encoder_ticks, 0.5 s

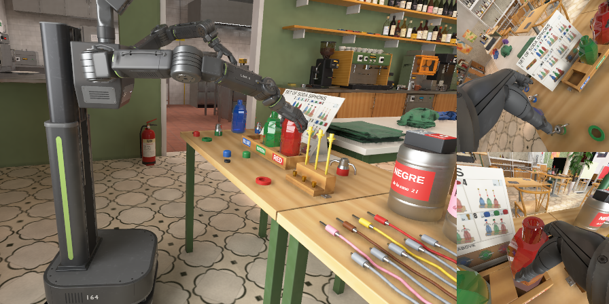R joints 96 24 -117 53 82 -29 84, 773 -168 909, 28 49 -83, 88 -48 1, 72, tips 12 -5 104, 17 80 105, 4 80 105, -10 78 103, -23 72 92. L joints 139 51 -120 105 92 -68 52, 540 224 1102, 0 0 -100, -100 0 0, 81, tips 13 10 103, 18 -89 104, 3 -90 105, -11 -90 102, -24 -88 86. Torso joints 639. Base. Camera 376 -1284 1123, 13 95 -28, 99 -12 5
3143,2320,718,2649,2983,1714,3002,72,12,-5,104,17,80,105,4,80,105,-10,78,103,-23,72,92,3631,2623,682,3240,3099,1273,2637,81,13,10,103,18,-89,104,3,-90,105,-11,-90,102,-24,-88,86,639,0,0,2048

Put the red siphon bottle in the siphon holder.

3135,2312,692,2641,2987,1740,3015,57,15,44,100,17,47,101,4,60,102,-8,70,102,-23,73,92,3633,2624,678,3244,3097,1276,2640,81,13,10,103,18,-89,104,3,-90,105,-11,-90,102,-24,-88,86,641,0,0,2048
